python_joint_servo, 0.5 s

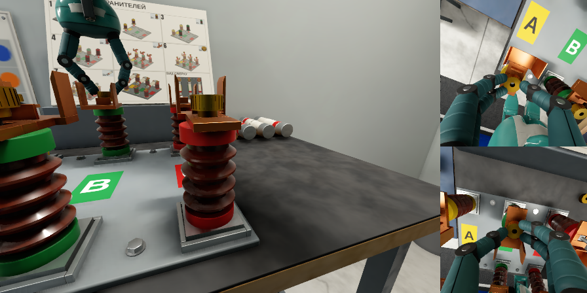R joints 123 31 -71 58 -85 100 -40, 597 -4 154, 1 0 -100, 9 -100 1, 17, tips 0 -18 145, 12 16 146, -12 17 146. L joints 129 80 -82 130 -67 87 -1, 375 178 152, -1 0 -100, 21 -98 -1, 18, tips 0 18 145, 12 -18 147, -12 -17 146. Torso joints 392. Base. Camera 179 -43 142, 85 -44 -29, -46 -89 0
right.servo_j([2.145, 0.533, -1.232, 1.005, -1.488, 1.744, -0.701])
right.gripper.move(0.017)
right.move_thumb(0.000, -0.018, 0.145)
right.move_index(0.012, 0.016, 0.146)
right.move_middle(-0.012, 0.017, 0.146)
left.servo_j([2.250, 1.399, -1.428, 2.268, -1.170, 1.514, -0.015])
left.gripper.move(0.018)
left.move_thumb(0.000, 0.018, 0.145)
left.move_index(0.012, -0.018, 0.147)
left.move_middle(-0.012, -0.017, 0.146)
torso.move(0.392)
base.move(0.000, 0.000, 0.000)

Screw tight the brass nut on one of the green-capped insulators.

right.servo_j([2.147, 0.534, -1.221, 1.004, -1.491, 1.752, -1.071])
right.gripper.move(0.025)
right.move_thumb(0.000, -0.022, 0.145)
right.move_index(0.012, 0.019, 0.146)
right.move_middle(-0.012, 0.020, 0.146)
left.servo_j([2.293, 1.406, -1.465, 2.259, -1.153, 1.505, 0.341])
left.gripper.move(0.026)
left.move_thumb(0.000, 0.022, 0.146)
left.move_index(0.012, -0.023, 0.147)
left.move_middle(-0.012, -0.021, 0.147)
